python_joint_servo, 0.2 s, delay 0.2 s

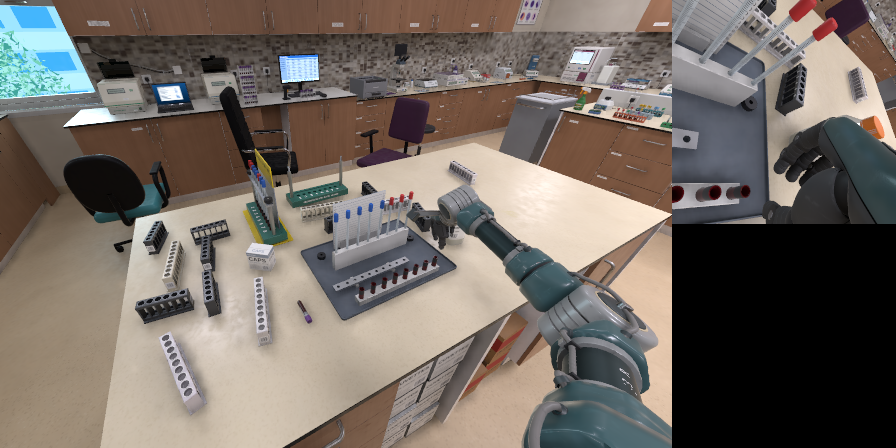R joints 32 66 -21 70 42 -65 22, 541 -630 130, -11 -17 -98, 85 -52 0, 27, tips 15 26 124, 21 68 125, 4 68 125, -12 69 122, -28 71 110. Torso joints 895. Base. Head -29 35. Camera 130 -49 653, 71 -39 -58, -48 -88 0
arm.servo_j([0.563, 1.158, -0.361, 1.225, 0.737, -1.134, 0.377])
arm.gripper.move(0.027)
arm.move_thumb(0.015, 0.026, 0.124)
arm.move_index(0.021, 0.068, 0.125)
arm.move_middle(0.004, 0.068, 0.125)
arm.move_ring(-0.012, 0.069, 0.122)
arm.move_little(-0.028, 0.071, 0.110)
torso.move(0.895)
base.move(0.000, 0.000, 0.000)
head.move(-0.499, 0.619)

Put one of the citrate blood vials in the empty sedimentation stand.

arm.servo_j([0.541, 1.144, -0.364, 1.207, 0.727, -1.101, 0.383])
arm.move_thumb(0.015, 0.026, 0.125)
arm.move_middle(0.004, 0.067, 0.125)
arm.move_little(-0.027, 0.072, 0.110)
head.move(-0.497, 0.617)
